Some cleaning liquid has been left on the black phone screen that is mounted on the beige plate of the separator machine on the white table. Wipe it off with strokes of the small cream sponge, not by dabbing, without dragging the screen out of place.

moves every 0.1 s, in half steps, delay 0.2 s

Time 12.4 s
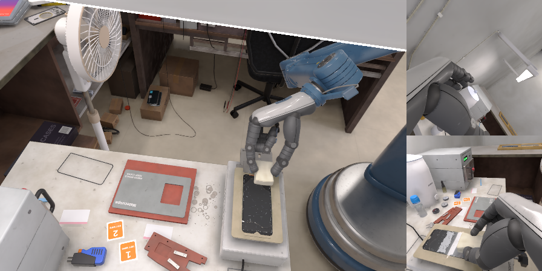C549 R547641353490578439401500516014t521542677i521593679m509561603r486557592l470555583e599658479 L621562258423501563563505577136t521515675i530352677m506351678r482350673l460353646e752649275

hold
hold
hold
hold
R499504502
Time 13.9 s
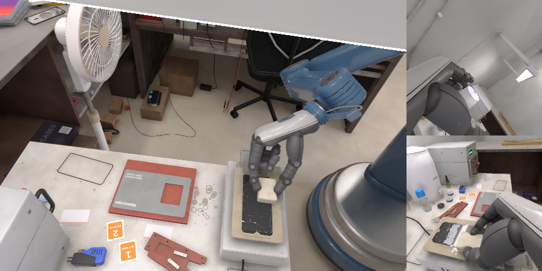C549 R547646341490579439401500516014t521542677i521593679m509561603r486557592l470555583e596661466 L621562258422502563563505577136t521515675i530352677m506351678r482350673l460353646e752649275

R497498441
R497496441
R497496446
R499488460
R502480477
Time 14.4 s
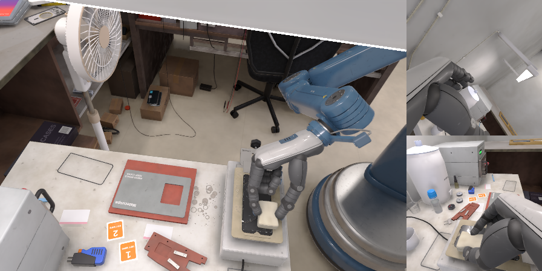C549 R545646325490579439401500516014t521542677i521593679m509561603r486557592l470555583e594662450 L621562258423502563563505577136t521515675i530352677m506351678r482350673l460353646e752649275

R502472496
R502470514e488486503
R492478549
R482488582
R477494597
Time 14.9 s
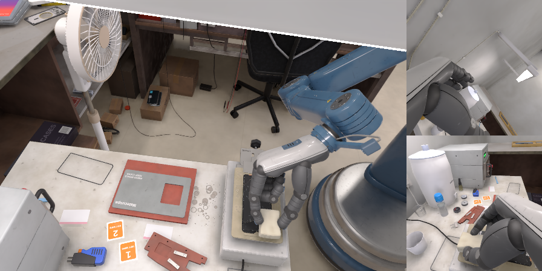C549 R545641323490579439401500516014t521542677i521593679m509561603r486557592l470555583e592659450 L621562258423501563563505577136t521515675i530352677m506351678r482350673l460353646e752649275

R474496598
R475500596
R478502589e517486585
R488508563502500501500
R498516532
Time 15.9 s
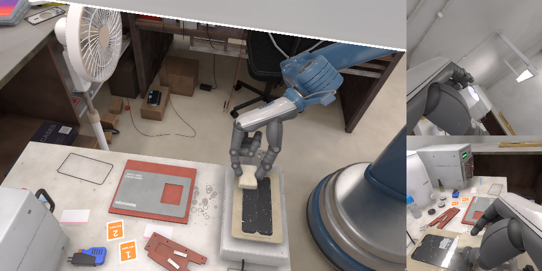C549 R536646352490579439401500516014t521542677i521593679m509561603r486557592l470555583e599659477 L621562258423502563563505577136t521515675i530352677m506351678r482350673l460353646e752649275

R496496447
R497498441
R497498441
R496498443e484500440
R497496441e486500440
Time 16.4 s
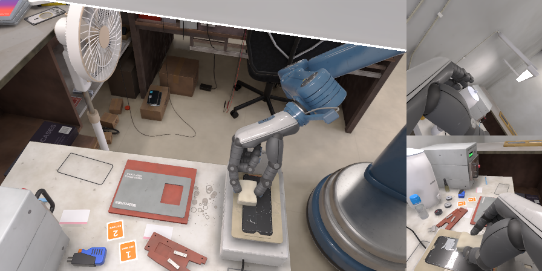C549 R535646339490579440401500516014t521542677i521593679m509561603r486557592l470555583e594660463 L621562258423502563563505577136t521515675i530352677m506351678r482350673l460353646e752649275

R497496441e489502439
R497496446
R499488460 L504498502
R500478476
R502472496
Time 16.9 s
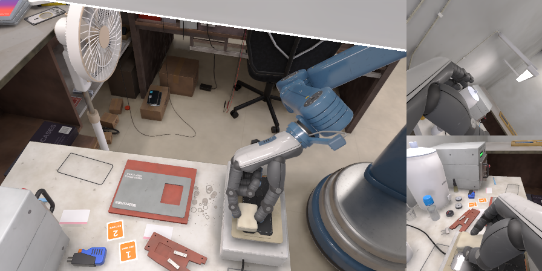C549 R533646324491579440401500516014t521542677i521593679m509561603r486557592l470555583e591659449 L621562258422502563563505577136t521515675i530352677m506351678r482350673l460353646e752649275

R507472514
R516478547
R526488576e509498566
R530494591e516498585
R530496591e519498586 L504496502
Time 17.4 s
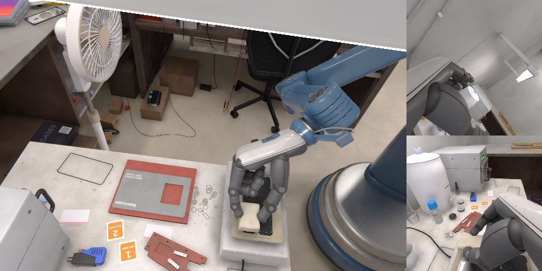C549 R535641329490579439401500516014t521542677i521593679m509561603r486557592l470555583e591658455 L621562258423501563563505577136t521515675i530352677m506351678r482350673l460353646e752649275

R531500590
R529504584
R520510560
R510516531
R503522504
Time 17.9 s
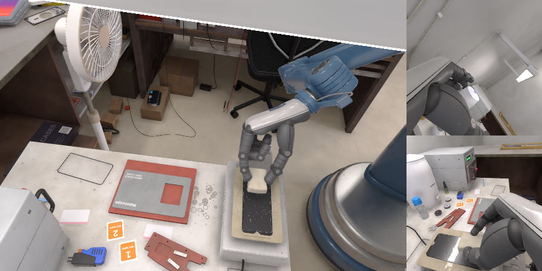C549 R542641352490578439401499516014t521542677i521593679m509561603r486557592l470555583e599659477 L621562258423502563563505577136t521515675i530352677m506351678r482350673l460353646e752649275

R500524487
R499514478 L504498500
R499502469e485498471
R500498458
R498498448
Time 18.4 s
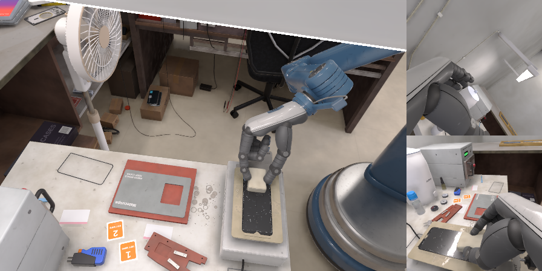C549 R542646350490579439401500516014t521542677i521593679m509561603r486557592l470555583e599660475 L621562258423502563563505577136t521515675i530352677m506351678r482350673l460353646e752649275

R496498443
R495498440 L502498501
R497496441
R498496442
R496498443e489500439
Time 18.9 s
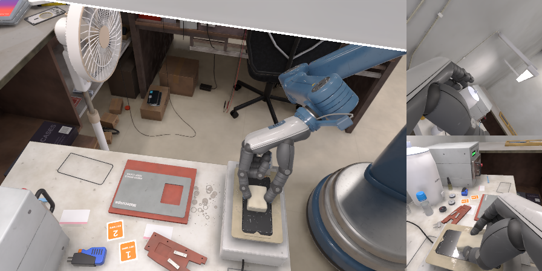C549 R540646334490579440401500516014t521542677i521593679m509561603r486557592l470555583e595661459 L621562258422502563563505577136t521515675i530352677m506351678r482350673l460353646e752649275

R497496446e489498444
R499488460
R500480476
R495472497
R488468516
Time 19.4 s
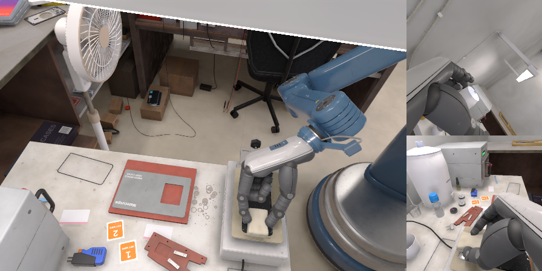C549 R539645322490579440401500516014t521542677i521593679m509561603r486557592l470555583e592661447 L621562258422502563563505577136t521515675i530352677m506351678r482350673l460353646e752649275

R474470523
R466476521
R476486513
hold
R502496501
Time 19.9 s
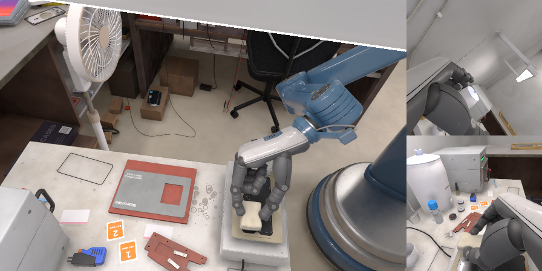C549 R533639326490579439401500516014t521542677i521593679m509561603r486557592l470555583e590657449 L621562258422502563563505577136t521515675i530352677m506351678r482350673l460353646e752649275

hold
hold
hold
R504498500
R504500500
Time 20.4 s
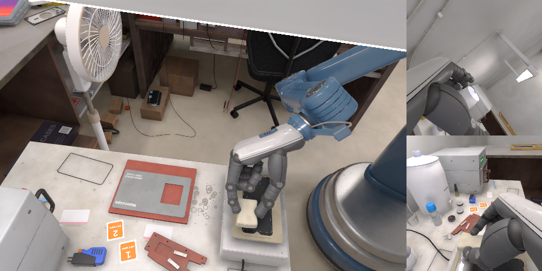C549 R532639326490579439401500516014t521542677i521593679m509561603r486557592l470555583e590657449 L621562258423502563563505577136t521515675i530352677m506351678r482350673l460353646e752649275

hold
hold
R502496501
hold
R493494506
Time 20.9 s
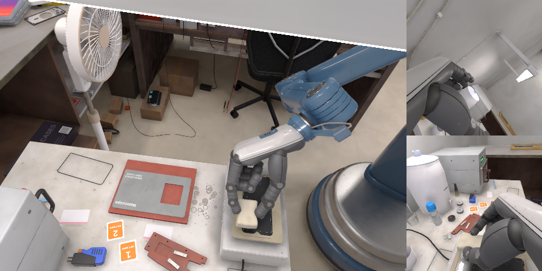C549 R532639326490579439401500516014t521542677i521593679m509561603r486557592l470555583e590658449 L621562258423502563563505577136t521515675i530352677m506351678r482350673l460353646e752649275

R477490511500496500500e490486511
R457488522500492500500e485478522
R436486532500492500500e483476527
R421488541498490499500e483474532
R409490544498488499500e482470534
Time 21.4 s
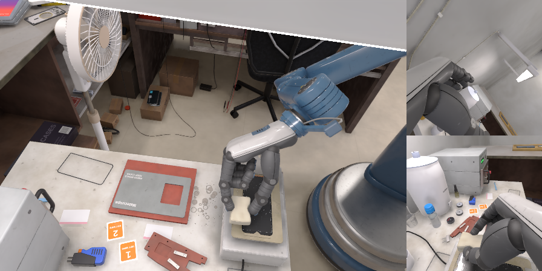C549 R526638329493579439401500512014t521542677i521593679m509561603r486557592l470555583e587654453 L621562258423501563563505577136t521515675i530352677m506351678r482350673l460353646e752649275

R403494547499488502500e481470531
R403496547499488502500e482470525 L504498500
R403498547499490502500e483470518
R400500548499490502500
R403512547499490502500
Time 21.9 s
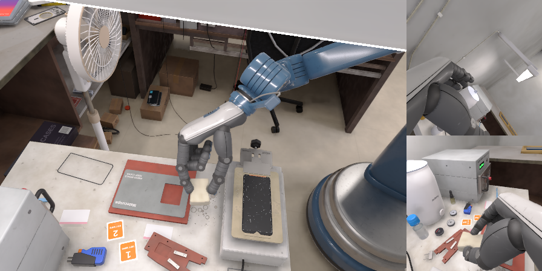C549 R501637339501579439400501500014t521542677i521593679m509561603r486557592l470555583e582645462 L621562258422502563563505577136t521515675i530352677m506351678r482350673l460353646e752649275

R405524546498492504500
R413538543498492504500
R424546540498494504500
R436556532499496502500
R453568524
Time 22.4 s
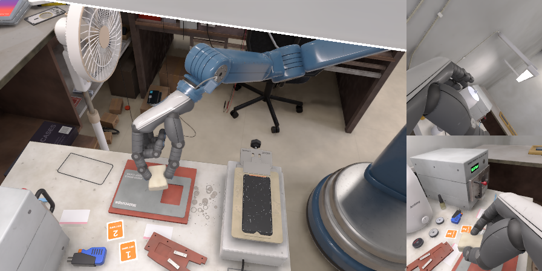C549 R476644351507579439401501489014t521542677i521593679m509561603r486557592l470555583e578639462 L621562258422502563563505577136t521515675i530352677m506351678r482350673l460353646e752649275

R467572518
R481568513
R489558508
R496546503
R499528502
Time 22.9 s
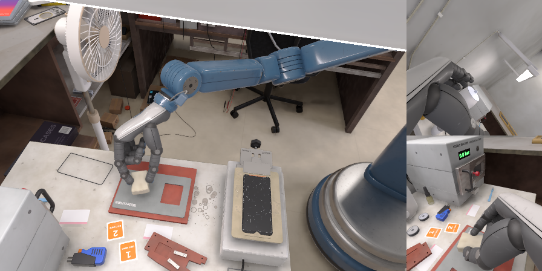C549 R466662356508579439401501488014t521542677i521593679m509561603r486557592l470555583e580643460 L621562258422502563563505577136t521515675i530352677m506351678r482350673l460353646e752649275

R502516501
R504506502499500502500t500501499i500498499m499501501l500500501
R504502502t500496500i500503500r500500501
Rt500490500i500508500m500500502l500500501
Rt500490500i500509500r500500501l500500501
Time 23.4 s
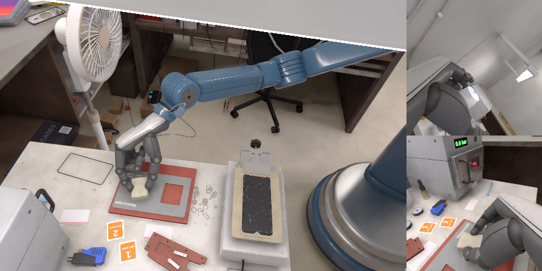C549 R465668356507579439401500488016t521541677i521594678m509562604r486557592l470555584e581644460 L621562258423502563563505577136t521515675i530352677m506351678r482350673l460353646e752649275

Rt500492500i500508499m500500501
Ri500503500
Rt501499500i500501500
hold
hold
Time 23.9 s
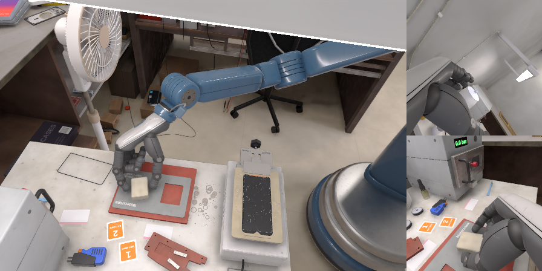C549 R465669356507579439401500488032t521530677i522603678m509562606r486557593l470555585e581645460 L621562258423502563563505577136t521515675i530352677m506351678r482350673l460353646e752649275

hold
hold
hold
hold
hold
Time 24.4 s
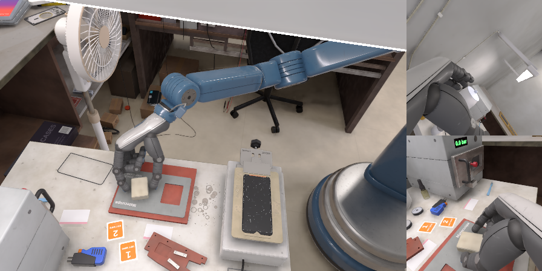C549 R465669356507579439401500488031t522530677i522603678m509562606r486557593l470555585e581645460 L621562258423502563563505577136t521515675i530352677m506351678r482350673l460353646e752649275

hold
R504494500
hold
hold
hold
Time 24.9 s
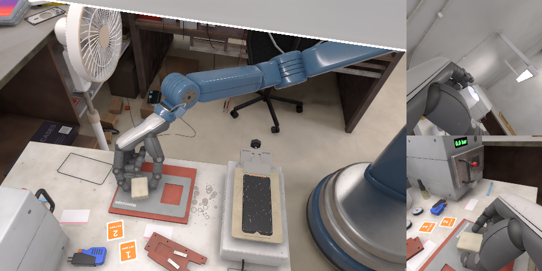C549 R465669356507579439401500488031t522530677i522603678m509562606r486557593l470555585e581645460 L621562258423502563563505577136t521515675i530352677m506351678r482350673l460353646e752649275

R502490501t500497500i500502500
R504480502t500493500i500506500
R505466503t500490500i500509500
R509456504t500489500i500510500
R512442503t500489500i500511500
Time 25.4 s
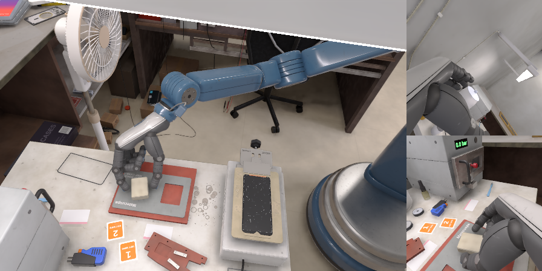C549 R465666356507579439401500488038t522525677i522608678m509562606r486557593l470555585e581644460 L621562258423502563563505577136t521515675i530352677m506351678r482350673l460353646e752649275

R515430505
R521420508
R526416510
R534418512e490474522
R542426515
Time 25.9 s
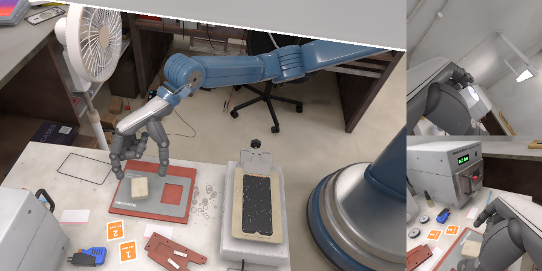C549 R469650357507579439401500489057t522513677i522620678m509562606r486557593l470555585e579639465 L621562258423501563563505577136t521515675i530352677m506351678r482350673l460353646e752649275

R541442517
R535458514
R521478508
R508492502
hold
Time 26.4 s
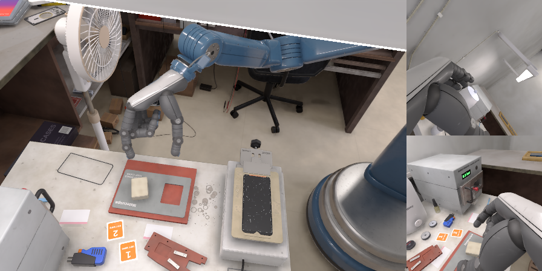C549 R478635361506579439401499489057t522513677i522620678m509562606r486557593l470555585e579636472 L621562258423501563563505577136t521515675i530352677m506351678r482350673l460353646e752649275

hold
R504496500
hold
hold
R504496502
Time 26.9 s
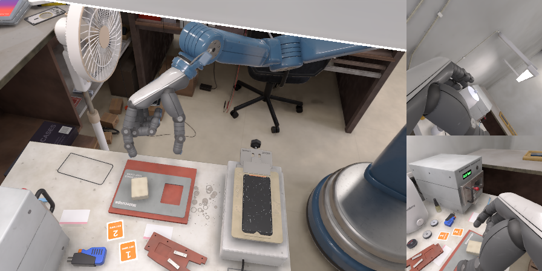C549 R478635361507579439401500488057t522513677i522620678m509562606r486557593l470555585e579636472 L621562258423502563563505577136t521515675i530352677m506351678r482350673l460353646e752649275

hold
hold
hold
hold
hold
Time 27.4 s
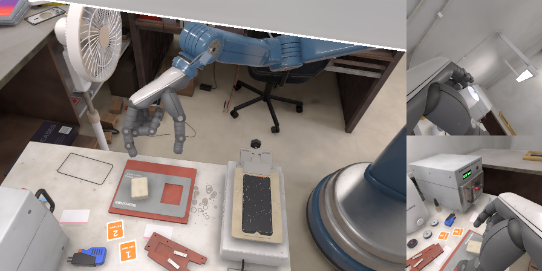C549 R478635361507579439401500488057t522513677i522620678m509562606r486557593l470555585e579635472 L621562258423502563563505577136t521515675i530352677m506351678r482350673l460353646e752649275

hold
hold
hold
hold
hold
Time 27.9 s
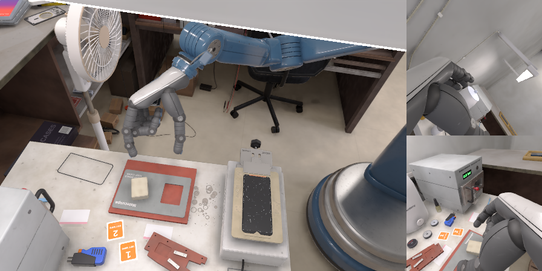C549 R478635361507579439401500488057t522513677i522620678m509562606r486557593l470555585e579635472 L621562258423502563563505577136t521515675i530352677m506351678r482350673l460353646e752649275

done
